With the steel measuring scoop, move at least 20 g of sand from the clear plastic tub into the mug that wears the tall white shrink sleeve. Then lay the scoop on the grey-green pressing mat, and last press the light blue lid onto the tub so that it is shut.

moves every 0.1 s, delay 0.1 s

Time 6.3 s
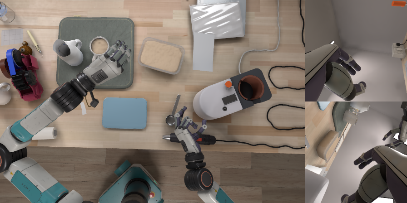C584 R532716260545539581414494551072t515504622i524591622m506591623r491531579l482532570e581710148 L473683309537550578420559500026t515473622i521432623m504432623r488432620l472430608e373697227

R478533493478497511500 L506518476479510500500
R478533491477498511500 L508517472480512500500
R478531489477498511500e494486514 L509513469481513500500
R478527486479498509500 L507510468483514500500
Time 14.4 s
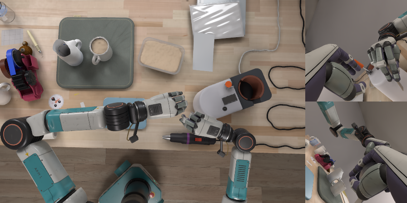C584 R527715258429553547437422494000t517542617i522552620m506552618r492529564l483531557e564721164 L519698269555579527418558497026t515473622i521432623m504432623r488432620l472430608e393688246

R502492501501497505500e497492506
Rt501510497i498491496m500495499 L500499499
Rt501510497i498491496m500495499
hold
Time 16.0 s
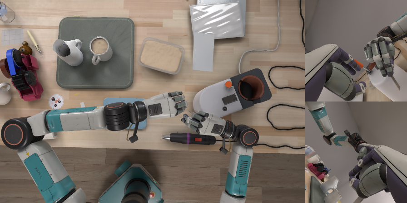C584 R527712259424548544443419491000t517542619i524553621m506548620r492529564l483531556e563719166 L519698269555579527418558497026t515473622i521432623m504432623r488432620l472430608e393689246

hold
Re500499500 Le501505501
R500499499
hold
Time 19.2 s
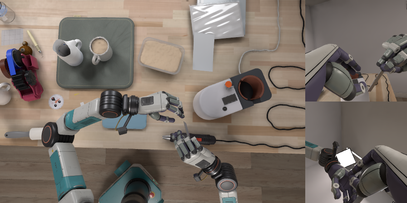C584 R517688245449521584448415490000t518545618i524552621m505543618r492529564l483531556e572738141 L517694259573557462431558456026t515473622i521432623m504432623r488432620l472430608e404730242

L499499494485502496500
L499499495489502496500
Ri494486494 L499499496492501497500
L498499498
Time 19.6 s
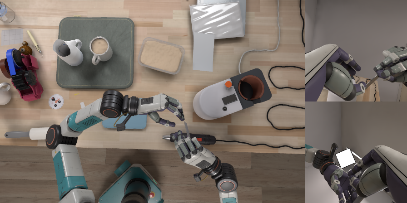C584 R517688244449521584448415490000t519545618i526552620m505543618r492529564l483531556e572738141 L517694256575542448434552446026t515473622i521432623m504432623r488432620l472430608e406736240

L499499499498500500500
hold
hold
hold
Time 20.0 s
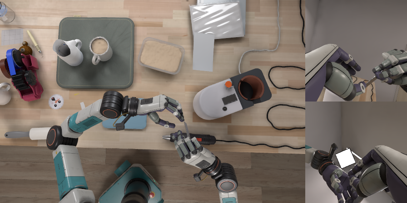C584 R517688245449521584448415490000t519545618i525552620m505543618r492529564l483531556e572738141 L517693256575539446434550444026t515473622i521432623m504432623r488432620l472430608e406736239

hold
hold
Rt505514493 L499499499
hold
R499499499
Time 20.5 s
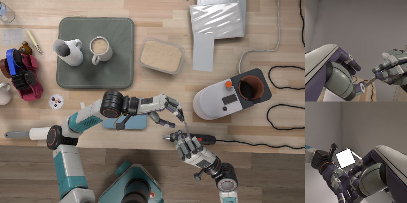C584 R517689245449521584448415490000t519545618i525552620m505543618r492529564l483531556e572738141 L517693256575539446434550444026t515473622i521432623m504432623r488432620l472430608e406736239

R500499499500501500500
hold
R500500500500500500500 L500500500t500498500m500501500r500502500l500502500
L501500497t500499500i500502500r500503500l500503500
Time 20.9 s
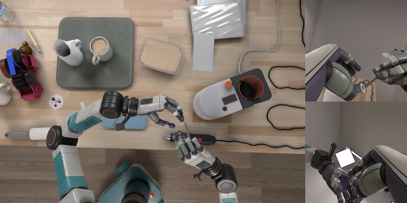C584 R517688244450521584448415490000t519545618i525552620m505543618r492529564l483531556e572738141 L517693256575539446434550444026t515473622i521432623m504432623r488432620l472430608e406736239

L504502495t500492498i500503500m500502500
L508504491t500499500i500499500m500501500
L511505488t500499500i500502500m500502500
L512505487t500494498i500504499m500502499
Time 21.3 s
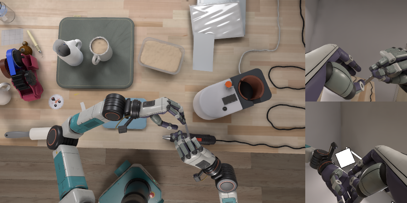C584 R517688244450521584448415490000t519545618i525552620m505543618r492529564l483531556e572738141 L520695252575539446434550444021t515469622i521433623m504434623r488434620l472433608e406737239

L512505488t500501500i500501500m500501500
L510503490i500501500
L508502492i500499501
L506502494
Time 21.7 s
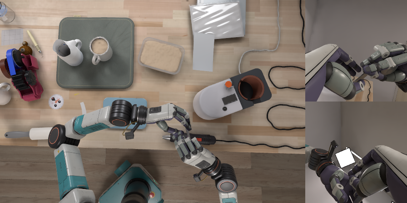C584 R517688244450521584448415490000t519545618i525552620m505543618r492529564l483531556e572738141 L524697248575539446434550444019t515469621i521435623m504435623r488434620l472433608e408737240

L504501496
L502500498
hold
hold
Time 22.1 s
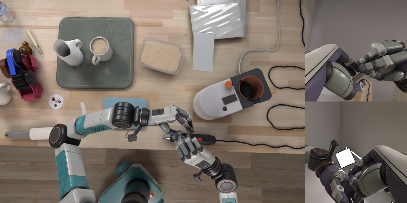C584 R517688244450521584448415490000t519545618i525552620m505543618r492529564l483531556e572738141 L526697247575539446434550444020t515470622i521435623m504435623r488434620l472433608e408737240

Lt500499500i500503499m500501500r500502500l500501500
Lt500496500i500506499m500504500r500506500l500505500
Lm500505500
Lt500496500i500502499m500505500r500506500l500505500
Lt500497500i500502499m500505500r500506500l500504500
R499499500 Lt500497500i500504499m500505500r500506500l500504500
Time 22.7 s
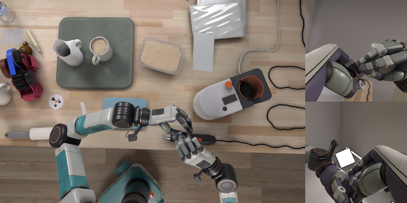C584 R517689245450521584448415490000t519545618i525552620m505543618r492529564l483531556e572738141 L526697247575539446434550444010t515466622i521441622m504440623r488441620l472438608e409737240

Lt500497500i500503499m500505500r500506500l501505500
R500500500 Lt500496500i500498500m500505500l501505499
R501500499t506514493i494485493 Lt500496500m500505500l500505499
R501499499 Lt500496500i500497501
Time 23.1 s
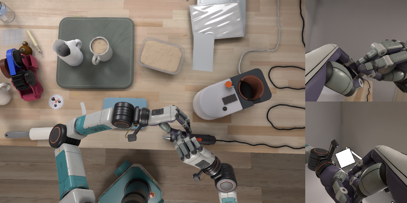C584 R517689244450521584448415490000t519545618i526552620m505543618r492529564l483531556e572738141 L526697247575539446434550444003t515462622i521441621m504447623r488448620l473445607e409737240

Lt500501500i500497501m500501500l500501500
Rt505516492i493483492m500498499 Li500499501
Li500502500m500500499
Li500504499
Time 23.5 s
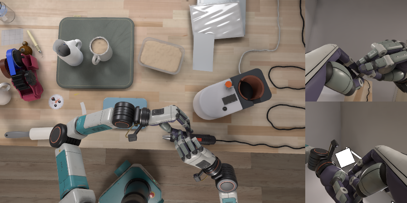C584 R517688245450521584448415490000t520545618i525552620m505542618r492529564l483531556e572738141 L526697247575539446434550444004t515462622i521439622m504447623r488448620l472446607e409737240

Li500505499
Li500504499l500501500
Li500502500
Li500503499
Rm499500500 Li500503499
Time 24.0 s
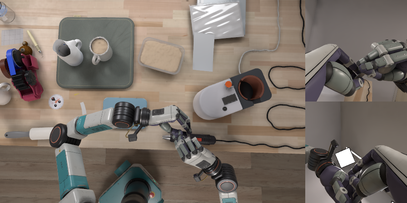C584 R517688245450521584448415490000t520545618i525553621m506542618r492529564l483531556e572738141 L526697247575539446434550444002t515463622i521445621m504447623r488448620l472447607e409737240

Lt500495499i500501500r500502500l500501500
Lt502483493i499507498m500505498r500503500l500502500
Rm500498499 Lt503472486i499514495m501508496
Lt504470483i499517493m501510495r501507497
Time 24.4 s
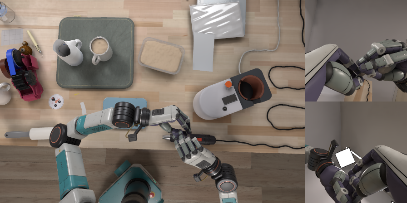C584 R517688245450521584448415490000t520545618i525553621m505542618r492529564l483531556e572738141 L526697247575539446434550444000t516460621i521446621m504447623r487449620l472448607e409737240

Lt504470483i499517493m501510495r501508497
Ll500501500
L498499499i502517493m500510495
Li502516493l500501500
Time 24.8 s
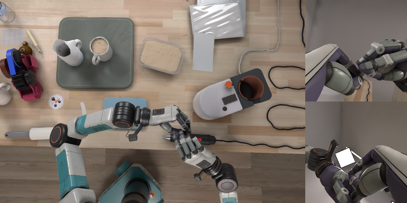C584 R518688244450521584448415490000t520545618i525553621m505541617r492529564l483531556e572738141 L526697247575539446434550444000t515459621i518447620m505449622r487451620l472449606e409737240

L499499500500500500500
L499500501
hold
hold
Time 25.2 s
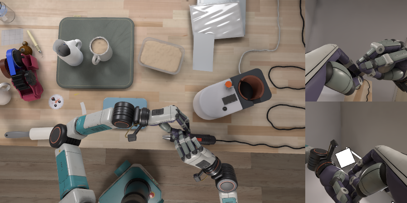C584 R517688245450521584448415490000t520545618i525553621m505541617r492529564l483531556e571738141 L525697247575539446434550444000t516459621i519447620m504449622r487451620l472450606e408737240

Rt507488501i501504501m499505503r500500499l502500500
Rt508488501i500504501m498506503r500500499 L500499500
Rt508487501i501509502m498507504r499500500 L500499499
Rt507486501i502509502m498509504
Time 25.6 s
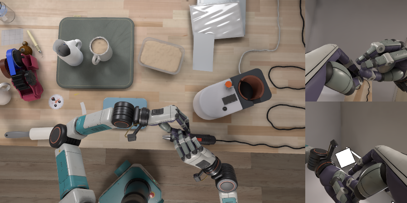C584 R517688245450521584448415490000t526536618i526556621m503546620r492529564l484531556e572738141 L525697247575539446434550444000t516459621i519447620m504449622r487451620l472450606e408737240

Rt506490500i502508501m498509504r499500500
Rt506495500i502507501m499509504
Rt506499499i501507500m498510503r500500499
Rt506501499i502509501m498510503 Lt503470483m501508496
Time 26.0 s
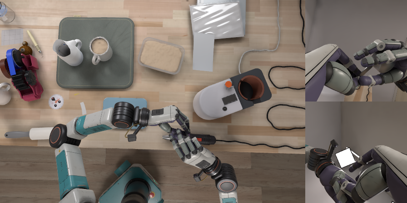C584 R517688245450521584448415490020t533526619i528566623m501556625r492529565l484531556e572738141 L525697247575539446434550444000t516459621i519447620m504449622r487452620l472450606e408737240

Rt506501499i502509501m498510503
Rt506501499i502509500m498510502
Rt506500499i502506500m498510502
Rt505500499i501505500m498510502
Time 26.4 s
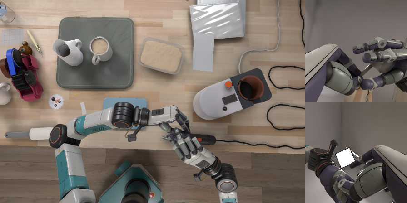C584 R517688245450521584448415490032t542527617i530578624m498570628r492529565l484531556e572738141 L525697247575539446434550444000t516459621i519447620m504449622r487452620l472450606e408737240

Rt505500499i501504500m498510501
Rt505500499i501504500m498510501
Rt505500498i501504499m498510500
R499501500t505501499i501504500m498510500
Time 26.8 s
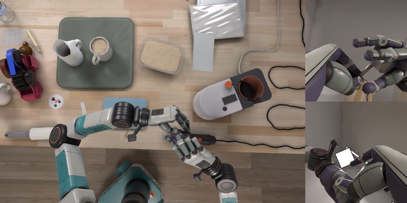C584 R517688245450521584448415490040t547527616i532582624m496581630r492529565l484531556e572738141 L525697247575539446434550444000t516459621i519447620m504449622r487452620l472450606e408737240

Rt505501498i501504499m499510499
Rt505501498i501504499m499510499 Lt502470483
Rt505500498i501504499m499510498
Rt505500498i501504499m498510498 L499498499
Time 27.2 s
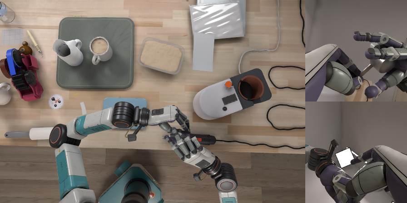C584 R517689245450521584448415490048t554528613i533587623m494595629r492529564l484531556e571738141 L525697247575539446434550444000t515459621i519447620m504449622r487451620l472450606e408737240

R501499500t505500498i501505499m498510498
R503499500t505501498i502509498m498510497
R504498501t505501498i502509498m499509497
R505497502t504502497i502507498m499508497
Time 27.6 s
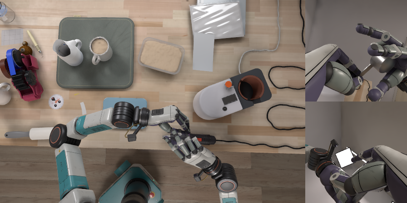C584 R518688245450521584448415490057t559528611i534594621m492606626r492529565l484531556e572738141 L525697247575539446434550444000t515459621i519447620m504449622r487452620l472450606e408737240

R507495500t504502497i501506498m499509497
R509495495t504501497m499509496
R509495489t504501497i499505498m501507497
R510494484t504499497i496506498m506505498e509498486
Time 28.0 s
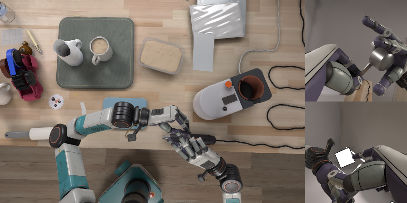C584 R522686243450521584448415490065t565530607i536602619m491617621r492529565l484531556e573738140 L525697247575539446434550444000t516459621i519446621m504449622r487453619l472450606e408737240

R512494480t505498498i496507498m506504498e511497482
R513493477t505497498i496510496m506504498e511498480
R513495477498501500500t505498498i496509496m506504497e511497478 L500500501501500500500t501471483i501518492
R513498481496503501500t505499498i495506497m506504497e513494476 L498500505503500501500
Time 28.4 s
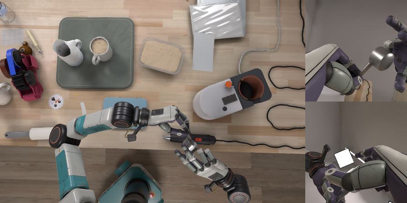C584 R527684235450521584448415491073t570528605i531611616m498622619r492529564l484531556e577737134 L525697247575539446434550444000t516459621i519446621m504449622r487453619l472450606e408737240

R511503488493504501500t505500498i495505498m505504497 L496501510505501504500
R508508495490506501500t505500498i495505497m503506496 L494503517509501506500
R507510499488508501500t504500498i497507496 L492504523512502507500
R506510499488508501500t504500497i498505497 L491504526514502509500
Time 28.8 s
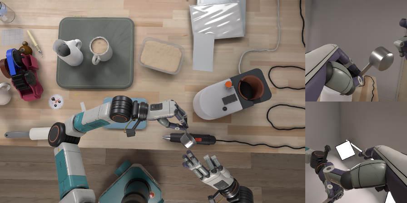C584 R531687231456531584449414506080t576528602i525618612m504627615r492529564l484531556e583732124 L523699253571549450430551451000t516459621i519446621m504449622r487453619l472450606e408735242

R506511499488508502500t504500497i499504497 L491505528515502510500
R504512501488509502500t504500498i500503498 L490506528515502510500
R500511502488508501500 L490505526514502509500
R496510503490506501500t502499500i500501499 L491504524513502508500
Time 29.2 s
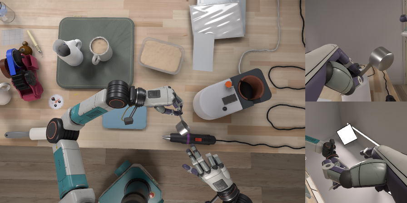C584 R534692231466546582454416528084t581528599i524623609m504629614r492529564l484531556e591716115 L519702265561569460421550465000t516459621i519446621m504449622r487453619l472450606e409728246

R494511505491506501500 L492504523512501508500
R492513506490506501500 L492505523513501508500
R492514506488507501500t500499500 L491505525514502508500t500471483
R491516507487508501500 L491506527515502509500
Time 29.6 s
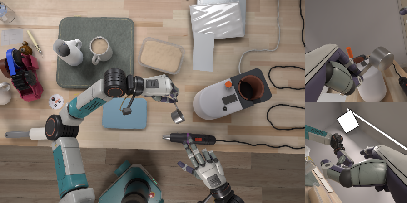C584 R531699234473558577460421546085t582527600i524624608m504629614r492529564l484531556e594678117 L514705278549583476413545478000t515459621i519446621m504449622r487453619l472450606e411721250

R492517508487509501500 L491506528515502510500
R491517508487509500500 L491506527515502510500
R490517508487509500500e477458526 L491506527516502510500
R489516508487509501500e473461528 L490507528516502510500
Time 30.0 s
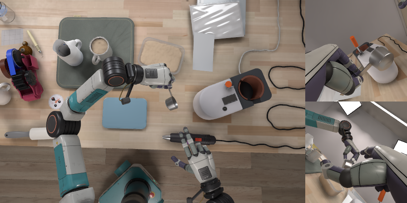C584 R527707237482572567468431565085t582526599i524624608m504629614r492529564l484531556e585656128 L510709291535593495407535490000t515459621i519446621m504449622r487453619l472450606e415716254

R489516507487508501500e468461529 L490507528515502510500
R489516508488508501500e461459530 L491506527515502510500
R490516508488508501500e451457532 L491507527516502510500
R492513507490507501500e451462527 L491507527516502509500
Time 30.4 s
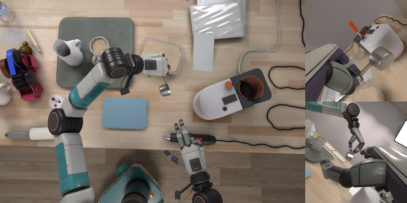C584 R523714240487582556477443579085t582526599i524624608m504629614r492529564l484531556e574643137 L506711303523597513403523499000t515459621i519446621m504449622r487453619l472450606e417713255

R494508504493505500500e460474519 L490507527515502509500
R497504502496503500500e476486510 L491508527515502510500
Re490494504 L492507527516502510500
L491508527516502510500
